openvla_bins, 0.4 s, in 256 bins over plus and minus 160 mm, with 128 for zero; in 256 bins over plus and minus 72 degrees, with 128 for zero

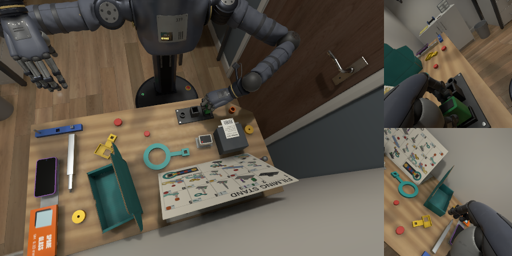R -384 -168 504, -13 36 92, 40 87 -28, 96, tips 15 -12 123, 21 106 124, 4 106 125, -13 107 122, -28 104 102. L 74 -103 819, -28 39 88, 93 -12 35, 19, tips 15 -28 124, 24 -62 125, 6 -62 125, -10 -43 56, -22 -42 51. Base. Camera 784, 12 -36 -92

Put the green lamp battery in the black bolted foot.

128 128 128 128 128 128 255 128 128 128 128 128 128 128 128 128 128 128 128 128 128 128 127 131 135 128 128 128 11 128 128 128 128 128 128 128 128 128 128 128 128 128 128 128 128 128 128
